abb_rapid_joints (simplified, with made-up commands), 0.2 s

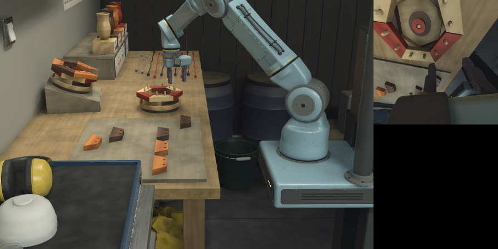R joints 25 41 -29 85 2 71 -16, 482 -382 122, 0 1 -100, -88 -47 0, 48. Torso joints 498. Camera 429 1436 603, 0 -94 -34, -100 0 0
MoveAbsJ [24.6,40.5,-29.0,85.2,1.9,71.2,-16.4], v10, fine, tool0;
g_MoveTo 47.8;
Set_torso [497.9];

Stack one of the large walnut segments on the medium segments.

MoveAbsJ [17.0,36.3,-32.7,94.7,4.8,66.4,-5.9], v300, fine, tool0;
